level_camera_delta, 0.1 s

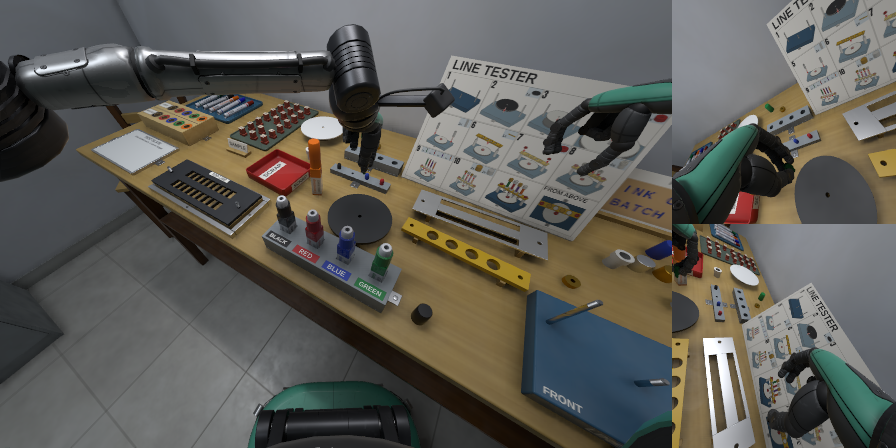R 405 227 333, 0 100 0, -23 0 97, 47, tips 15 16 124, 24 77 125, 6 78 125, -10 40 66, -22 39 60. L 61 282 386, 0 100 1, -27 1 -96, 2, tips 15 -39 124, 23 -58 126, 5 -55 125, -10 -41 57, -22 -41 51. Base. Camera 428, 0 78 63, 100 -1 0

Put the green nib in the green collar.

R500500500500500500501t500500500i500500500m500499500r500500500l500500500 L505488447499500500498t502488496i499508497m500504498r499500500l500500500 B500500500
